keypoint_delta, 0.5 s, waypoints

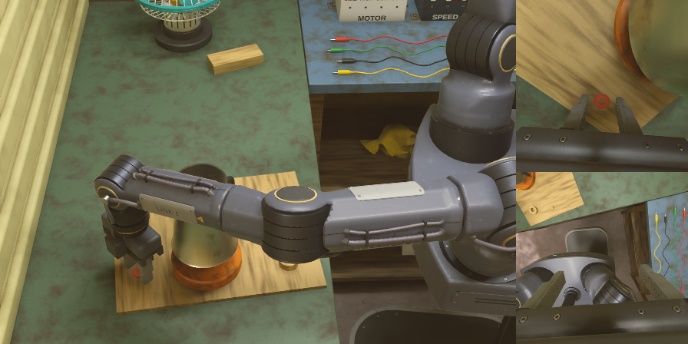R 229 653 1176, 0 100 0, 10 0 99, 110. L -213 1087 854, 0 100 0, 69 0 -72, 39. Base. Camera 1108, 0 70 71, 100 0 0

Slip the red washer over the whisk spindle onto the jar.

R500500500 L500491500487500516511500486 B500500500
